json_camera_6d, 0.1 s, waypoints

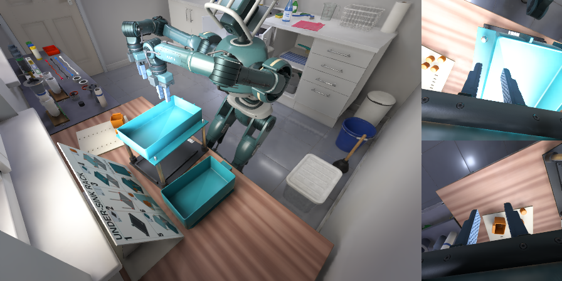R -348 -339 1008, 1 71 71, 56 59 -59, 42. L -203 -190 867, 2 70 71, 78 43 -45, 33. Base. Camera 742, 0 -70 -71
{"right": {"position": [-0.348, -0.339, 1.008], "rotation": [0.830, -0.400, 0.389, 0.558, 0.585, -0.589], "gripper": 0.042}, "left": {"position": [-0.203, -0.190, 0.867], "rotation": [0.623, -0.564, 0.542, 0.782, 0.434, -0.447], "gripper": 0.033}, "base": [0.000, 0.000, 0.000]}

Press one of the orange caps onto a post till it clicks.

{"right": {"position": [-0.363, -0.318, 1.005], "rotation": [0.873, -0.349, 0.339, 0.487, 0.615, -0.621], "gripper": 0.042}, "left": {"position": [-0.198, -0.199, 0.850], "rotation": [0.624, -0.558, 0.547, 0.781, 0.432, -0.451], "gripper": 0.033}, "base": [0.000, 0.000, 0.000]}
